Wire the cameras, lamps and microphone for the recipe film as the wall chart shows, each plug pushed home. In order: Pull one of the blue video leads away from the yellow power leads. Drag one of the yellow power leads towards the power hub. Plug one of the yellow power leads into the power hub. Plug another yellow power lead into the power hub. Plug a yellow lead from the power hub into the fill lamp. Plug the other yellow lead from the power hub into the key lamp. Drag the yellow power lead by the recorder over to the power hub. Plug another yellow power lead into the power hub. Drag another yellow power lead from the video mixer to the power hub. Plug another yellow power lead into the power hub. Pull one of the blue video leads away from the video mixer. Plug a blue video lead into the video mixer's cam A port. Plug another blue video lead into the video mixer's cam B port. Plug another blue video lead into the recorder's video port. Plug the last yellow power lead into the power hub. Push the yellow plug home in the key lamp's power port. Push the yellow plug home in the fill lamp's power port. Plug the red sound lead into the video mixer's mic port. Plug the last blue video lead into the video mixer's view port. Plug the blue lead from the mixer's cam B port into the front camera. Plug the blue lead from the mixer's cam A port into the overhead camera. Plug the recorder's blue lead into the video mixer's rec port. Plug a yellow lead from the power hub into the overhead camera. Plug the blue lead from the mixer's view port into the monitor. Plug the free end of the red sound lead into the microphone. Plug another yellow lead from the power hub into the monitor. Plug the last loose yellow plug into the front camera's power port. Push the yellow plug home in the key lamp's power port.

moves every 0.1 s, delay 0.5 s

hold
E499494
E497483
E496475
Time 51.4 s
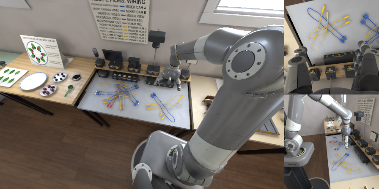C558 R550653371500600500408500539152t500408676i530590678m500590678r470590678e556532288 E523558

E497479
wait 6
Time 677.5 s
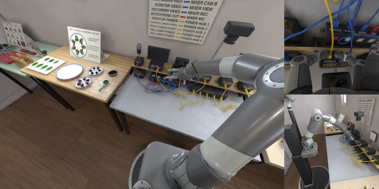C552 R584649416507579560403491523013t500481657i530621661m500517660r470620660e585541291 E516552

R500503500t500504501m500496500
Rm500495500
Rt500505500m500495500
Rt500504500m500495500
Rt500501500m500495500
Rt500503497m500493496r500499501
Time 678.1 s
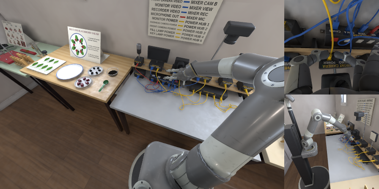C552 R583650416507579560403491523012t500481657i530624657m500517660r470624657e584541291 E516552

Rt500512492i500497503m500480487r500495504
Rt500520486i500493506m500471477r500493506
Rt500522485i500491508m500469476r500493506
Ri500492507r500492506
Ri500492506r500492506
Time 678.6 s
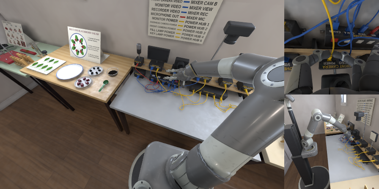C552 R583650416507580560403491523003t500485659i530624657m500511661r470624657e584541292 E516552

Ri500493505r500492506
Ri500495504r500492505
Ri500494504r500492505
R499499501i500496502
R500498503i500499501r500494503
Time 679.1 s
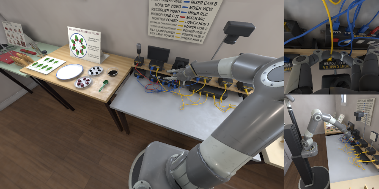C552 R583650416507580560403491524000t500486657i530615665m500509658r470615665e584541292 E516552

R501497504
R502495506r500495503
R502495507r500495502
R503495509
R503496510
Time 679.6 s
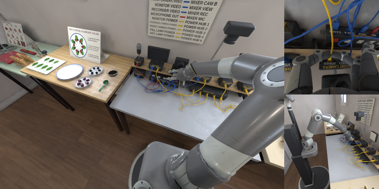C552 R583650416507580560403491524000t500486657i530604673m500509658r470605672e584541292 E516552

R504496511m500470478r500497501
R504497510
R505496511
R506496512
R506496512
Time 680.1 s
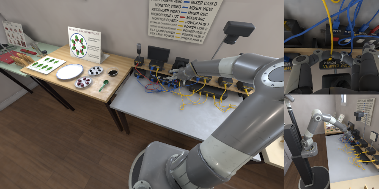C552 R584649417507580560403491524000t500486657i530606672m500509658r470597675e585541292 E516552

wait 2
R505496511
R504496508
R502497505
R501498502
R500499500
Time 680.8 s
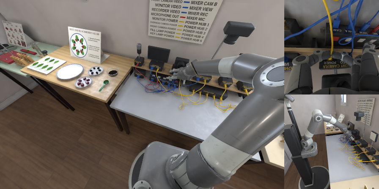C552 R585650418507580559403491524000t500487657i530606672m500509658r470595676e586542294 E516552

R499499498
hold
hold
R500499502
R502498504
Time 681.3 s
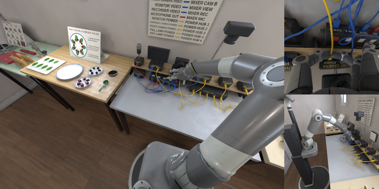C552 R584650417507580560403491524000t500486657i530606672m500509658r470595676e585541292 E516552

R503497506
R504497508
R504496509
R504496509
R502497507
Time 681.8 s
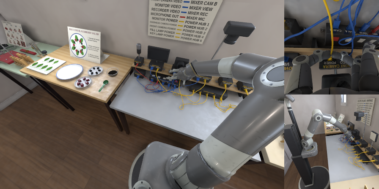C552 R584650417507580560403491524000t500486657i530606672m500509658r470595676e585542293 E516552

R501498504
R500498502
R499499501
Rt500515490i500505496m500478485r500508496
R500499501t500503497i500514490m500495496r500517491
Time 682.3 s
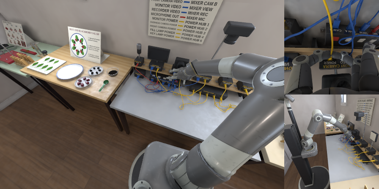C552 R585650418507580560403491524000t500487657i530606672m500509658r470595676e586542293 E516552

Rt500495500i500513491m500507501r500525484
Rt500494501i500512491m500509502r500517489
Rt500494501i500505496m500510502r500514490
R500500500i500508493m500506502r500508494
Rt500498500m500502500r500506495
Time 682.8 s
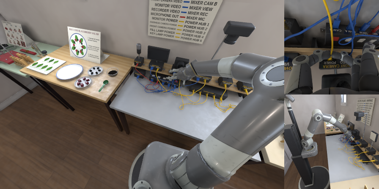C552 R584650417507580560403491524000t500486657i530607671m500509658r470598675e584541293 E516552

R500499499m500499500
R499497496
R497495493t500501500
R495492487
R492491481
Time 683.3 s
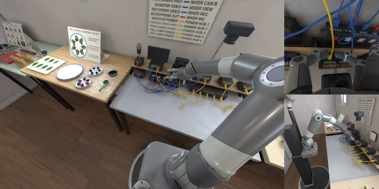C552 R584650417507579560403491523016t500480658i530621660m500519660r470623659e585541293 E516552

R492493478
R492497479
R494500485
R496501491
hold
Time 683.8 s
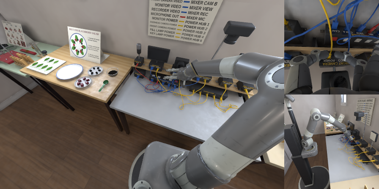C552 R582647413507579560403491523014t500480658i530625657m500518660r470625657e583539289 E516552

hold
R500500500
hold
R500499500t500495500m500504500
R500497500t500487500m500513500
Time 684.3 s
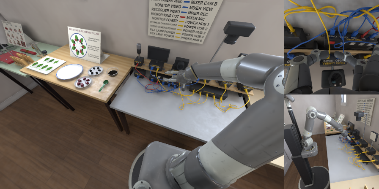C552 R579646404507579560403491523014t500481658i530625657m500518660r470625657e577534282 E516552

R500495499t500482502m500517502
R503491494
R508488488499501500500m500508501e506498483
R514486478496504501500e504496477
R520487468494506501500
R524488460491509501500e484489473
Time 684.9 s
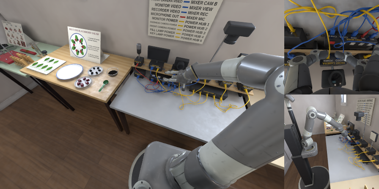C552 R579645404507579560403491523021t500477658i530625657m500521660r470625657e577534281 E516552

R528490455489512502500e478490476
R529494453487513504500e480492480
R530497452487514505500e482494486
R530498452487514505500e485495490
R530500452487514505500e488497493
